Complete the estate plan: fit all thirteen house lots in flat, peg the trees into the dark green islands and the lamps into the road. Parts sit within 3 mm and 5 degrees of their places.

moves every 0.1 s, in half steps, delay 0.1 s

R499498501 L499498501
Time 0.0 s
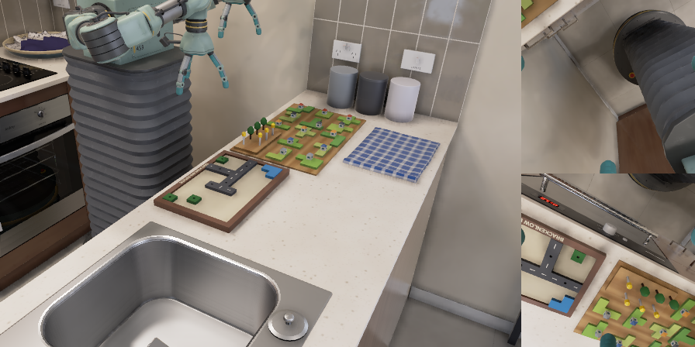C529 R461615582500600500550500587142t500418647i571541647m429541647e412574536 L484594661500600500450500414142t500582647i571459647m429459647e510556722

B502498496
B507492485
L497498497 B513485471
B519477457
B524471445
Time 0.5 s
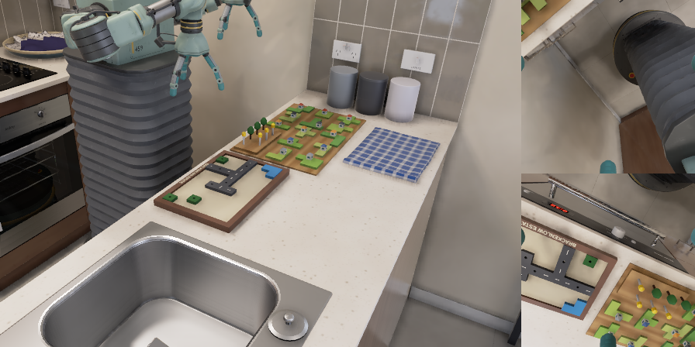C529 R457614574500600499555501583142t500418647i571541647m429541647e407574531 L485594652500600499445499417142t500582647i571459647m429459647e513557713

B528466436
B530462430
B531461427
B531462428
B529464431
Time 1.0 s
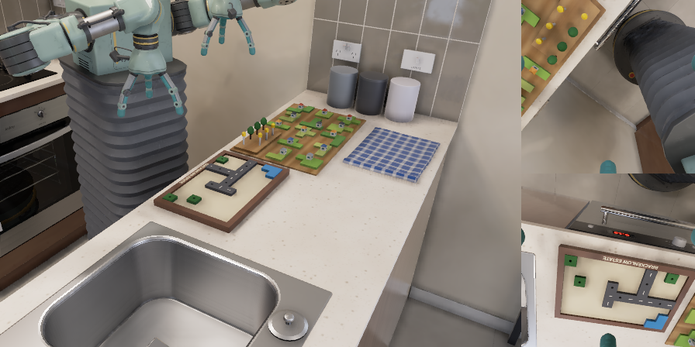C529 R430615529500600500576500565142t500418647i571541647m429541647e368574503 L478594596500600500424500435142t500582647i571459647m429459647e522556645

B526467438
R497496506 B522472448
B517479460
B511487474
B505495489
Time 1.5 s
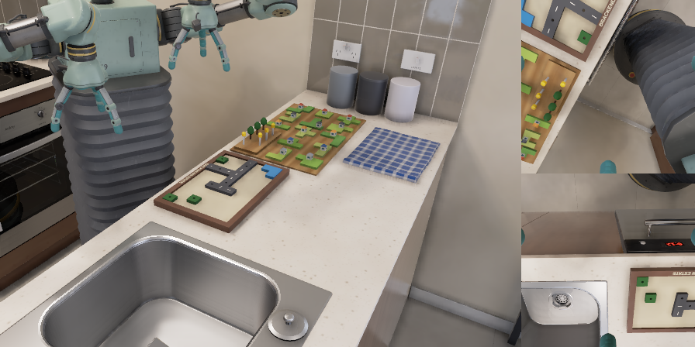C529 R406615507500600501586499551142t500418647i571541647m429541647e343574493 L465594564500600501414501449142t500582647i571459647m429459647e519556609

hold
hold
hold
hold
hold
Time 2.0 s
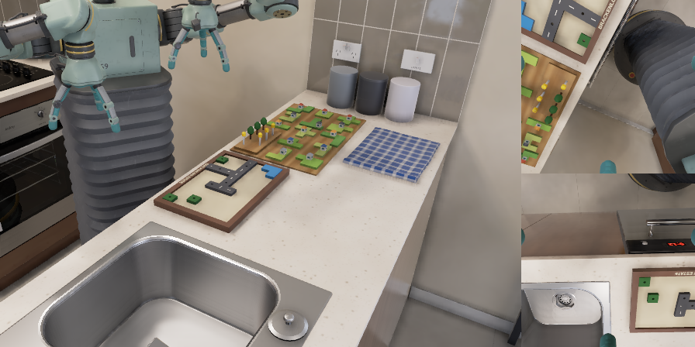C529 R407614508500600500587500550142t500418647i571541647m429541647e340574492 L466594565500600500413500450142t500582647i571459647m429459647e518556604

hold
hold
hold
hold
hold
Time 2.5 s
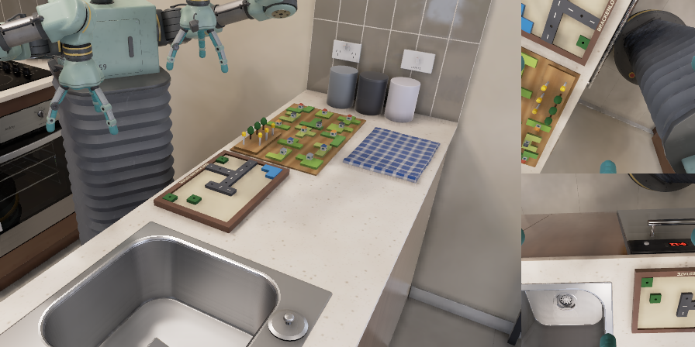C529 R406615507500600500587500550142t500418647i571541647m429541647e340574492 L465594564500600500413500450142t500582647i571459647m429459647e518556604

hold
hold
R497498500 L510492505500494500500t500492500i493504500m507504500
R496498501 L526488511500486500500t500488500i489506500m511506500
R493498501 L553494519500472500500t500489500i490506500m510506500
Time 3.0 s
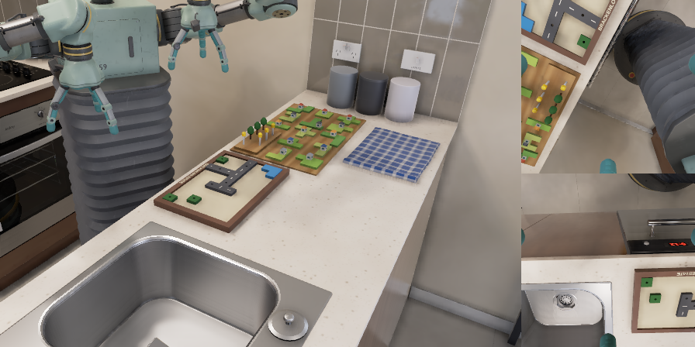C529 R406615507500600500587500550142t500418647i571541647m429541647e340574492 L467593564500600500415500447133t500575647i564463647m436463647e519556606

R492496500 L577506525500462500500t500492500i491505500m509505500
R489496497 L595522530500452500500t500494500i490506500m510506500
R487498495 L606534533500448500500t500495500i490506500m510506500
R483498494 L609546533500446500500t500494500i491506500m509505500
R482498492 L609552533501446499500t500493500i490506500m510506500
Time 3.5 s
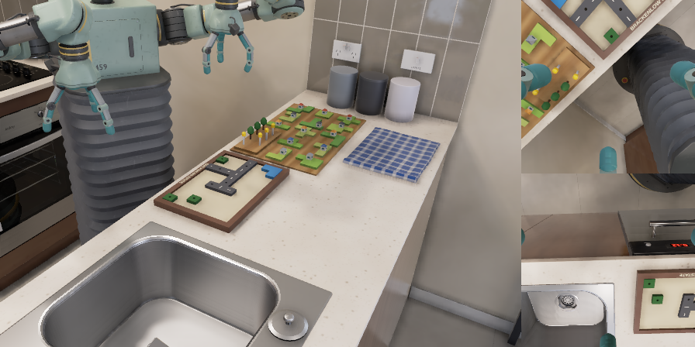C529 R404615506500600500587500550142t500418647i571541647m429541647e337574492 L488598570499600500438499421103t500563647i550471647m450471647e525562625

R481498491 L605560532500446497500t500492500i490506500m510506500
R478498490 L602566532500448497500t500492500i490505500m510506500
R476498489 L598576530500450497500t500492500i490506500m510506500
R476498489 L596582528500452500500t500491500i489506500m510506500
R476498489 L589592527500454500500t500492500i489506500m511506500
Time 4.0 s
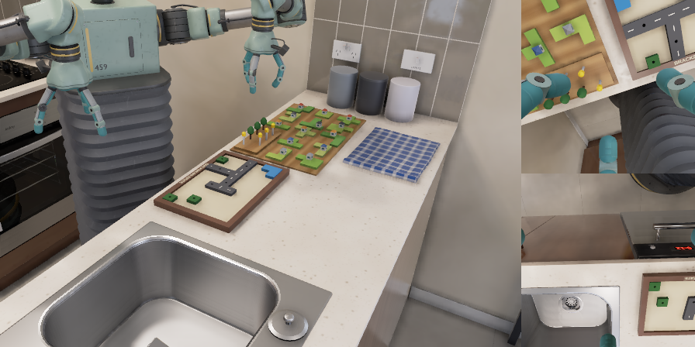C529 R399615503500600500587500550142t500418647i571541647m429541647e332574493 L511614576499600500474500404071t500550647i535480647m465480647e528574642

R476498489 L582600525499458499500t500489500i489506500m511506500
R476498489 L568604522500464497500t500488500i495503500m505503500
R476498489 L554604518500472497500t500488500i495503500m505503500
R478498490 L536594513500480497500t500487500
R478498490 L522584507499488499500t500493498i489507496m512507496
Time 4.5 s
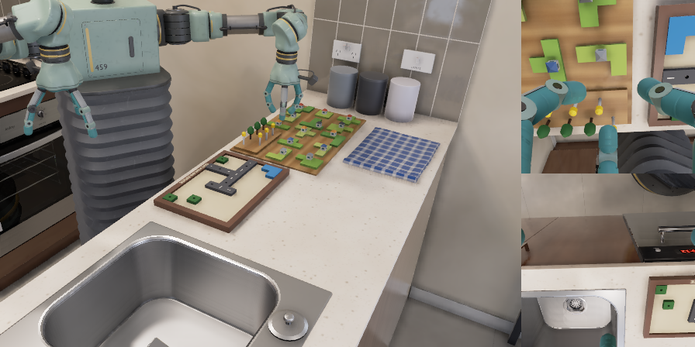C529 R395615501500600500587500550142t500418647i571541647m429541647e327574493 L526637581500600501500501400044t500533647i524486647m475486647e528585650

R481498491 L510566505t500497500i499500500m501500500
R482498492 L503552503500498500500t500495498i495503498m505503498
R485498495 L499530501500498500500t500490498i492505497m508505497
R487498495 Lt500496501i500500501m499500501
R490498498 Lt500501501i501499501m499499501
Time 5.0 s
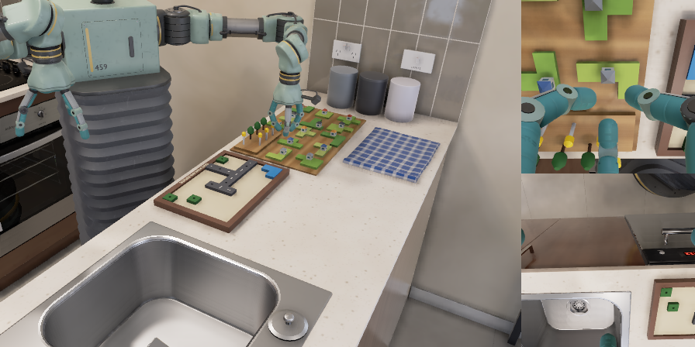C529 R392615499500600500587500550142t500418647i571541647m429541647e324574494 L528648581500600500503500400023t500522645i516491644m484491644e528589651

R493498498 Lt500502501i505497502m495497502
R494498500
Li502499501m498499501
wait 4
R494496503 L497494503
hold
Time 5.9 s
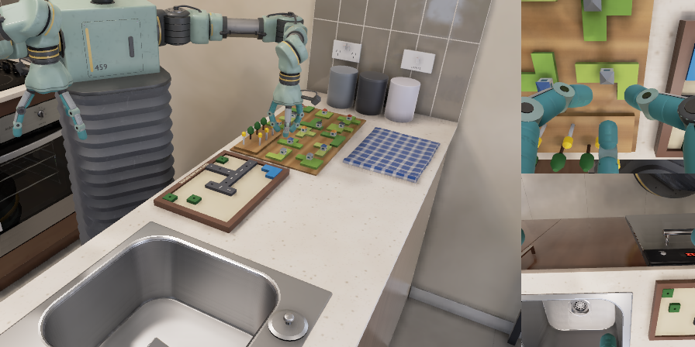C529 R391615498500600500587500550142t500418647i571541647m429541647e323574494 L528648581500600500503500400032t500525646i521488647m479488647e528588651

hold
L496496501
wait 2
L499512501
L499528501
L498542504
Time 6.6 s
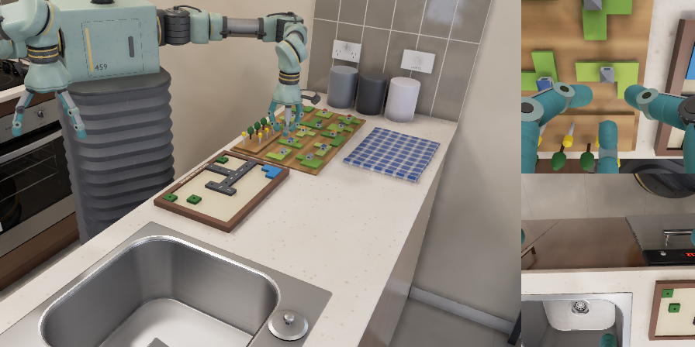C529 R391614499500600500587500550142t500418647i571541647m429541647e323574494 L527649581500600500503500400032t500525646i521488647m479488647e528589652

L498548504499500499500
L497546503
L499542501
L499534501
L499526501
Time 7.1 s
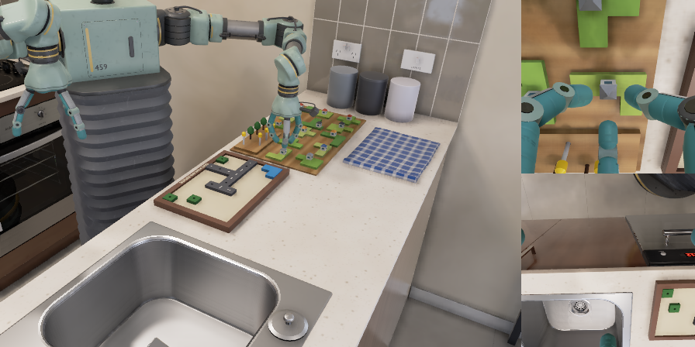C529 R391614499500600500587500550142t500418647i571541647m429541647e323574494 L528658581500600500503500400032t500525646i521488647m479488647e528592652

L497520500
L497516500t500497500i496502500m504502500
L499512501t500490500i495503500
L497508503m505503500
L497504503t500496500i495503500m505503500
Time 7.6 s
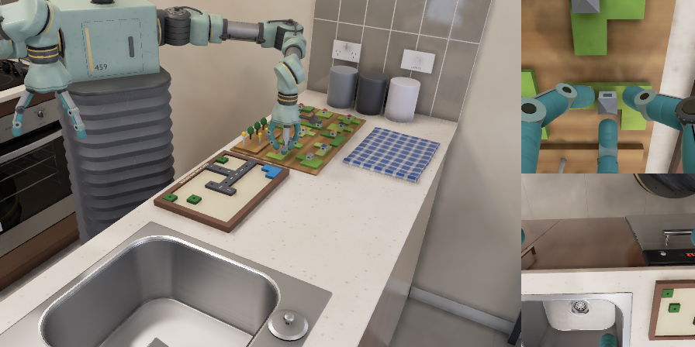C529 R391614499500600500587500550142t500418647i571541647m429541647e323574494 L528664581500600500503500400023t500518646i517490647m482490647e528594651

Lt500501500i499500500m505503500
Lt500498499i496502498m503502498
Lt500494498i493504496m506503496
Lt500495498i494504497m504502497
Li496503498m502501499
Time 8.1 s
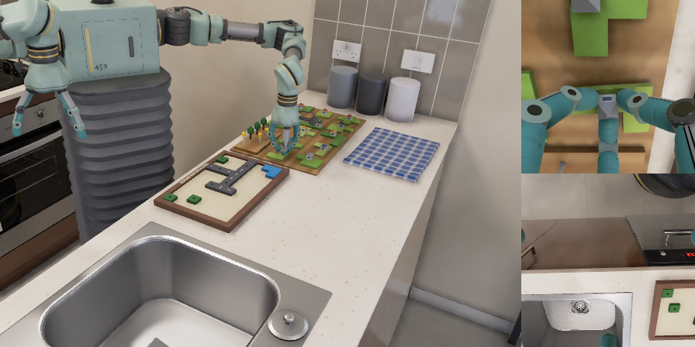C529 R391614499500600500587500550142t500418647i571541647m429541647e323574494 L528665581500600500503500400016t500515646i515491646m487493645e528594651

Lt500497499
L497494500
L497480500
L496464498500502500500
L492452491500506500500
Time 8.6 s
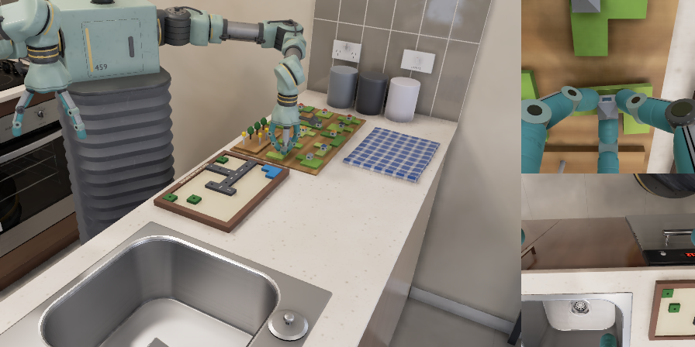C529 R391614499500600500587500550142t500418647i571541647m429541647e323574494 L528664581500600500503500400016t500516646i515491646m487492646e528594651

L484450477500514500500
L472456452500526500500
L462462429500538500500
L453470410500546500500
L448476401500552500500
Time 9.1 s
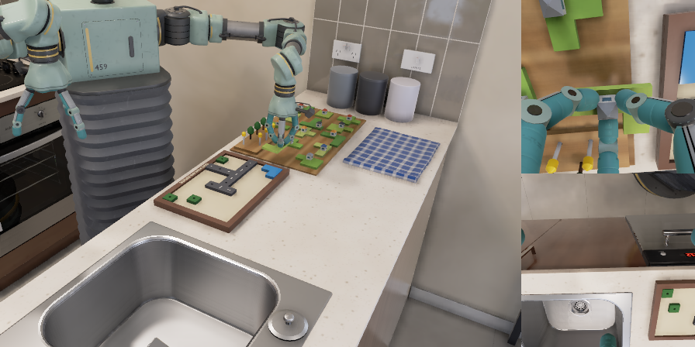C529 R391614499500600500587500550142t500418647i571541647m429541647e323574494 L523654572500600500485500401016t500516646i515491646m487492646e529591640

L444482397499554501500
L443486395497556500500
L443488395497556500500
L443492395497558500500
L443494395499556501500
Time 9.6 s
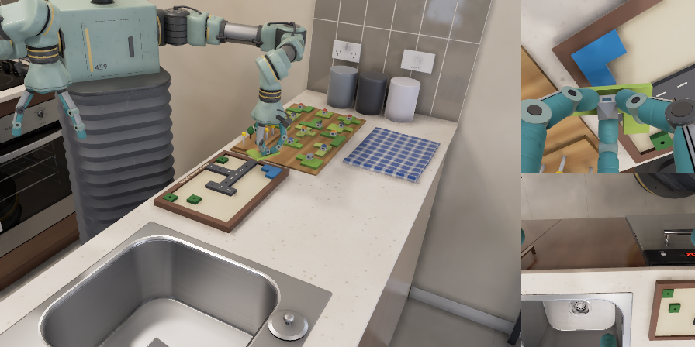C529 R391614498500600500587500550142t500418647i571541647m429541647e323574494 L512651551500600499450499414016t500516646i515491646m487492646e528590621

L443496395499556501500
L444498397497556500500
L444502397497556500500
L444504397497556500500
L444506397497556500500t500496498m502500499
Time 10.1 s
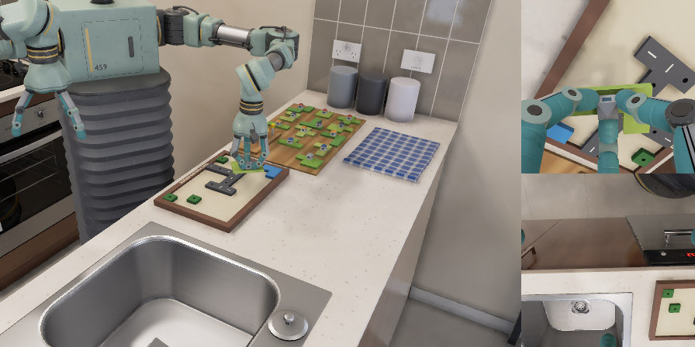C529 R391614498500600500587500550142t500418647i571541647m429541647e323574494 L498651525498600499416498446016t500516646i515491646m487492646e518588592

L445506398497556500500
L448508401497554500500
L452512411497550500500
L457514420497544500500
L463518436497536500500
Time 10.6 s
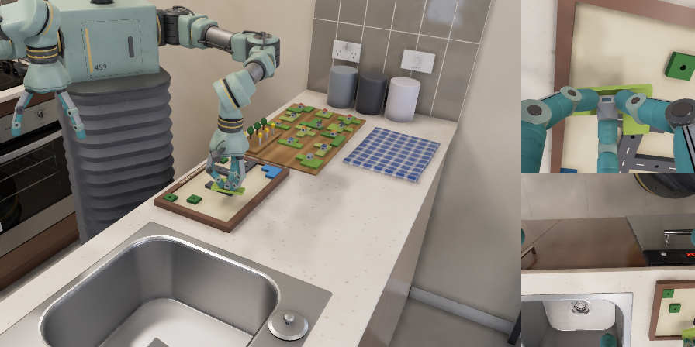C529 R390614498500600500587500550142t500418647i571541647m429541647e323574494 L487654503498600499401497485016t500515646i515491646m487492645e502588571

R501496504 L471518448497528500500
L480520467497520500500i496504498
L488522481497512500500i495504498
Lt500496498
Lm503501499
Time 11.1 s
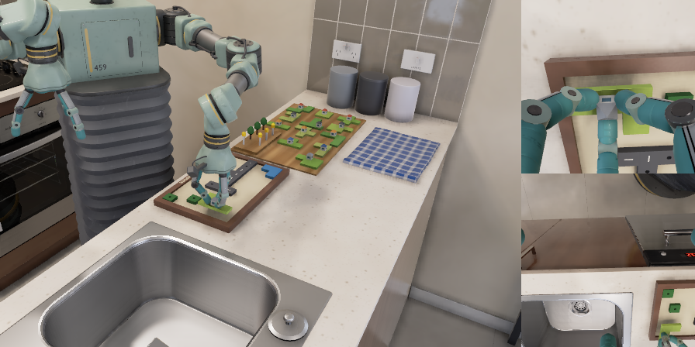C529 R390614498500600500587500550142t500418647i571541647m429541647e323574494 L481659493497600498400497503016t500515646i515491646m487492645e494591564

L500500503
hold
hold
hold
hold
L503496506
